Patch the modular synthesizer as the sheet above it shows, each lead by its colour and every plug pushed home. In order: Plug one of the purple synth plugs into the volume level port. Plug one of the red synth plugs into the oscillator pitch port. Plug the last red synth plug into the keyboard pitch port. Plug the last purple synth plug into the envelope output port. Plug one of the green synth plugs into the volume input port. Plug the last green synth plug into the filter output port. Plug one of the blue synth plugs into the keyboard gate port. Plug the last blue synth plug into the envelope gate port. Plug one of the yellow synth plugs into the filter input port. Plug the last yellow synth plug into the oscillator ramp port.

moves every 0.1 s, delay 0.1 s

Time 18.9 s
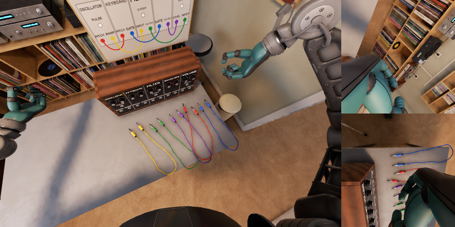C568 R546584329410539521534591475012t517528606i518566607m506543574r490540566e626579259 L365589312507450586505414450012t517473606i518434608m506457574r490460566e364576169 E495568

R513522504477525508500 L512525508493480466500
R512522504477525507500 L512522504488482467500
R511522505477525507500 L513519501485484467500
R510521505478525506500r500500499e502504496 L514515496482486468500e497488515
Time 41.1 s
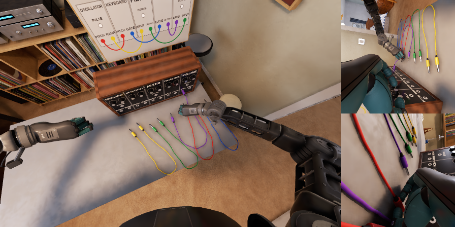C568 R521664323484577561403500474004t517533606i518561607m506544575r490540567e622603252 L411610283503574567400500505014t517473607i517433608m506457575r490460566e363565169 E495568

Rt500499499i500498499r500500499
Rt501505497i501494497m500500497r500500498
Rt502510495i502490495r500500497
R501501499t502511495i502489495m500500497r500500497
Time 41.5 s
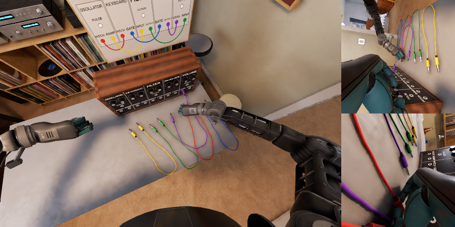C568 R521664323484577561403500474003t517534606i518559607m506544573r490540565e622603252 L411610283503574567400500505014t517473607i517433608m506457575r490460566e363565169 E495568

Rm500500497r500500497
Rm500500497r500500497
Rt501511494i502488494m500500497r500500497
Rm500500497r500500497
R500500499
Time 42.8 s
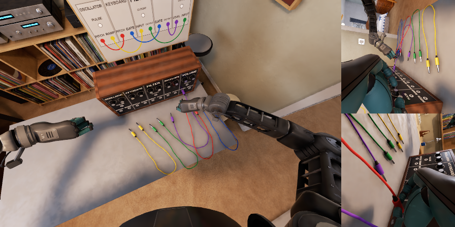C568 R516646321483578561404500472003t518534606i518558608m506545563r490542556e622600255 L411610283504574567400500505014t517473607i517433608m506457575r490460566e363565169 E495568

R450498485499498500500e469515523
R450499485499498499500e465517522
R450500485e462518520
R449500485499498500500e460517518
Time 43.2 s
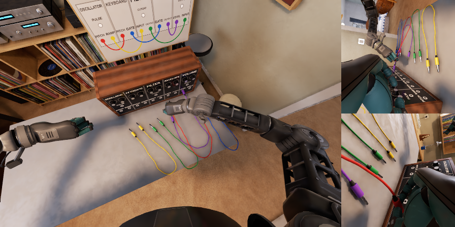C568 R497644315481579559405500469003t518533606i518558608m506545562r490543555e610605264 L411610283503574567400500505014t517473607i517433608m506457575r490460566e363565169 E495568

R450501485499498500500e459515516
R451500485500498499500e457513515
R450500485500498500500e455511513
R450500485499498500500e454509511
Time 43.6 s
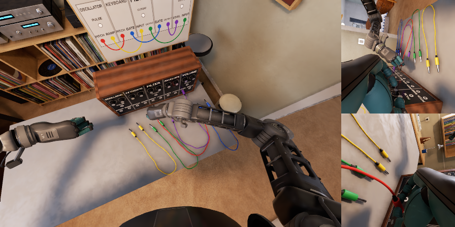C568 R475644309481580557406501467003t518533606i518558608m506545562r490543555e592612271 L411610283503574567400500505014t517473607i517433608m506457575r490460566e363565169 E495568

R450499485499498500500e454507508
R450499485499498500500e453505506
R450501485499498500500e453503504
R452502487t500507497i501493497e454502502
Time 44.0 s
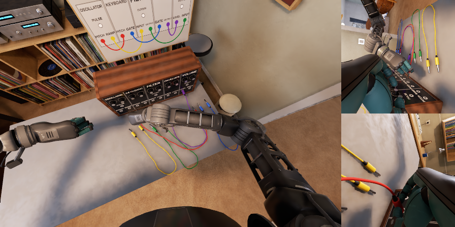C568 R454644303479581555407500464003t518533606i518558608m506545562r490543555e572615275 L411610283503574567400500505014t517473607i517433608m506457575r490460566e363565169 E495568

R459507493500499500500t501508496i502492496
R468513500500499500500t501510496i502491495
R477518506t501511495i502490494
R484520509t501512494i502489493
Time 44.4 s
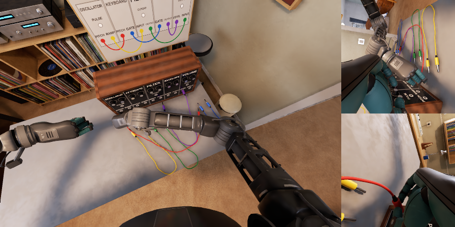C568 R436647300479581554407500463003t518534606i519558608m506545562r490543555e555616275 L411610283503574567400500505014t517473607i517433608m506457575r490460566e363565169 E495568

R492513507i502488493
Rt501509496i501491495
Rt501507497i500492496
R500500500t501505498i500494497
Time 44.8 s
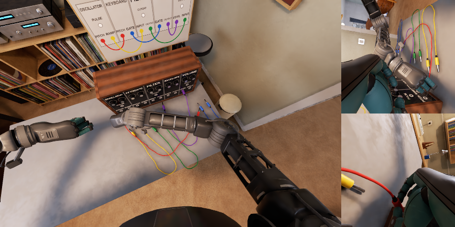C568 R431653302478581554407500463003t518534606i520558608m506545562r490543555e551617273 L411610283503574567400500505014t517473607i517433608m506457575r490460566e363565169 E495568

hold
R500500503502501501500
R500499506504502501500t500506497
R499499507503502501500
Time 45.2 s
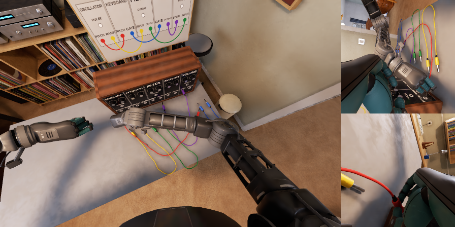C568 R431652303478580555407500463003t518534607i519558608m506545562r490543555e551617273 L411610283503574567400500505014t517473607i517433608m506457575r490460566e363565169 E495568

R498500505
R498500505
R499500504
R498500505
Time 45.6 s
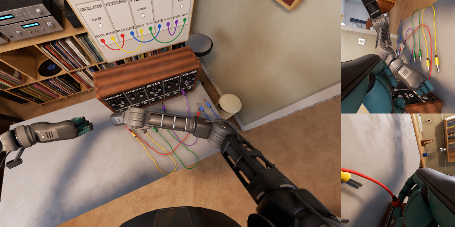C568 R431652305478579558406500465003t518534607i519558608m506545562r490543555e550617273 L411610283503574567400500505014t517473607i517433608m506457575r490460566e363565169 E495568

R498500506e497495503
R498499507e497494504
R498499507
Rt501506497
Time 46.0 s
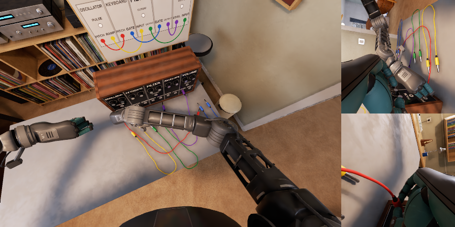C568 R430652307478579558406500465003t518534607i519558608m506545562r490543555e549615274 L411610283503574567400500505014t517473607i517433608m506457575r490460566e363565169 E495568

R499499504t501508497i501492496
Rt501509496i501491495
Rt501510495i501490494
Rt501508496i501492496
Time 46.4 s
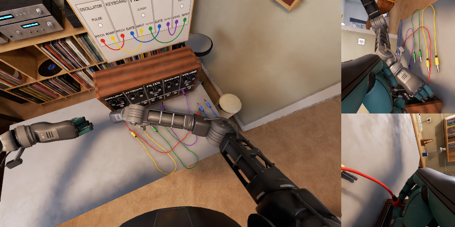C568 R430652308478579558407500465003t518534607i518558608m506545562r490543555e549615274 L411610283503574567400500505014t517473607i517433608m506457575r490460566e363565169 E495568

R500501501t500503499i501497499
R500501500500500501500t500499500i500501500
R500501499t500496501i500503500
R501501498t500495501i500505500
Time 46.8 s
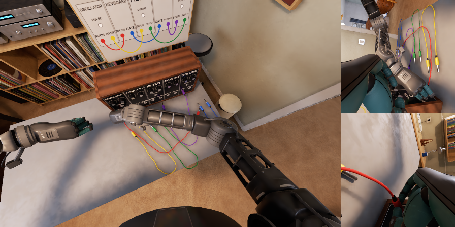C568 R429652308478579558407500464004t518533607i518558608m506545562r490543555e549615274 L411610283503574567400500505014t517473607i517433608m506457575r490460566e363565169 E495568

R502501494499500500500t500496500
R504500490498500499500t500500499i500503500m500499504r500498504
R504500489m500498507r500497506
R504500489499500499500t499506499i500494499m500499511r500498510
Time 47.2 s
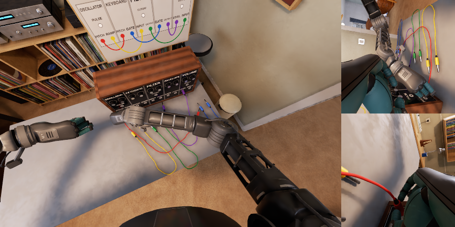C568 R430653306478579557407499464011t518529607i518563608m506545563r490543557e550616273 L411610283503574567400500505014t517473607i517433608m506457575r490460566e363565169 E495568

R503501492i500494500r500499507
R502500495t500504500i500495500
R501500497i500495500
R500500499t500501500i500494499
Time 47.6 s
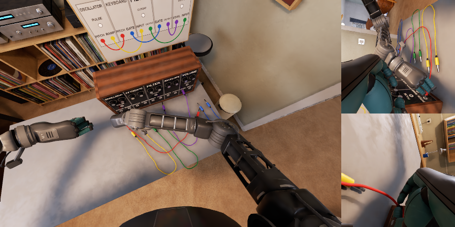C568 R432653302478580556407500464002t517534606i518558608m506543574r490540566e551617273 L411610283504574567400500505014t517473607i517433608m506457575r490460566e363565169 E495568

R499500500t500502500i501494499
R498500501t500503500
R498500504t500501499i500498499
R498499508t500505497i501494497m500500498r500500498
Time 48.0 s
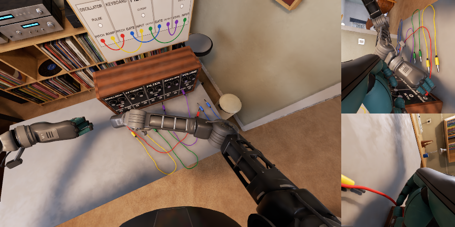C568 R431653302479580556407500464000t518535607i519553608m506544574r490540566e551618273 L411610283503574567400500505014t517473607i517433608m506457575r490460566e363565169 E495568

R498498512t501509495i502491495m500500497r500500497
R497498514t501510495i502490494m500500497r500500497
R496498515m500500497r500500497
R495498518m500500497r500500497e495491505
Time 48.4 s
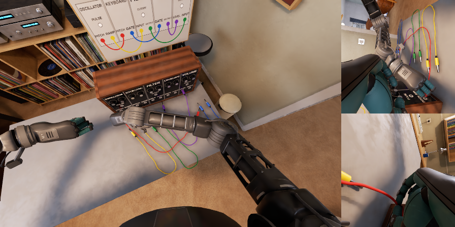C568 R431653305479580555407500464000t520536605i521552608m506544571r490540563e550616273 L411610283504574567400500505014t517473607i517433608m506457575r490460566e363565169 E495568

R496497519m500500497r500500497
R498497518
R499496517m500500497r500501497
R499496516
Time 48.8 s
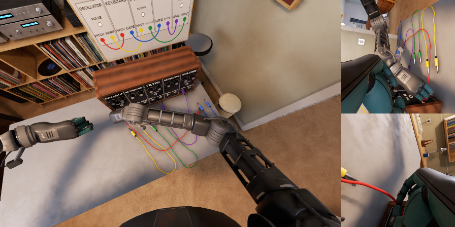C568 R430653308478581555407500464000t520536605i520553607m506544568r490540560e548614275 L411610283504575567400500505014t517473607i517433608m506457575r490460566e363565170 E495568

R499497510m500500497r500501498
R499498503
R499499500m500501498r500501499
R499499498500500500500
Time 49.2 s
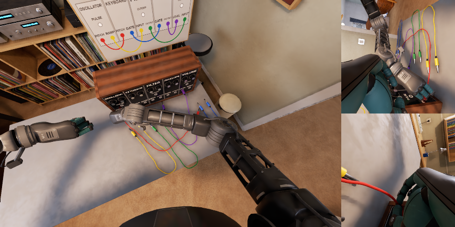C568 R430653307478580556407500464000t519536605i520553607m506544564r490541557e549615274 L411610283504574567400500505014t517473607i517433608m506457575r490460566e363565169 E495568

R500499498t499505498i500496497m500500501r500500501
R501499499t499497500i499506499m500500506r500499505
R502499500t499492502i498513500r500498508
Rt499491502i497514500m500500506
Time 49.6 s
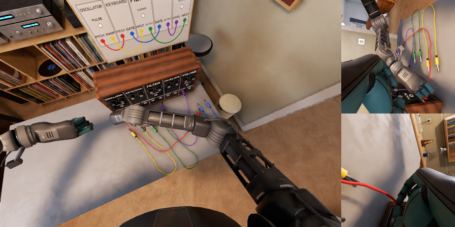C568 R430653307478580556407500464000t518535606i520554607m506544566r490541559e549616274 L411610283503574567400500505014t517473607i517433608m506457575r490460566e363565169 E495568

Rm500500505r500500504
Rt499498499i499503500m500499504r500500502
hold
Rt500500499
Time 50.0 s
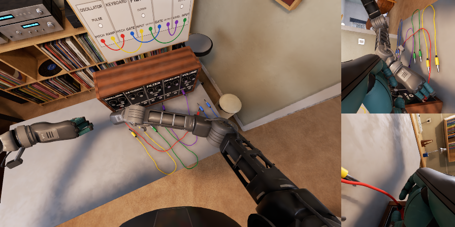C568 R430653307478580556407500464014t517527607i517568608m506544573r490540566e550616274 L411610283503574567400500505014t517473607i517433608m506457575r490460566e363565169 E495568

R501499499
R504490494
R510481490500501500500
R525482493500505500500e524501503
R540491499500509500500e536506500
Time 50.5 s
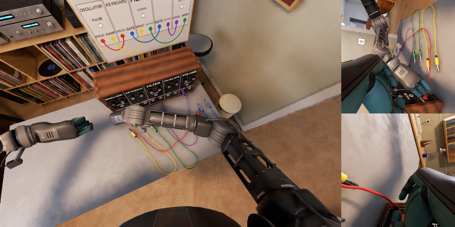C568 R432649304479580556407500465014t517527606i517567608m506543574r490540566e552616274 L411610283503574567400500505014t517473607i517433608m506457575r490460566e363565169 E495568

R550497504500511500500e542509495
R552499505500511500500e544509492
R552499505500511500500e543506490
R552499506500512500500e540511483
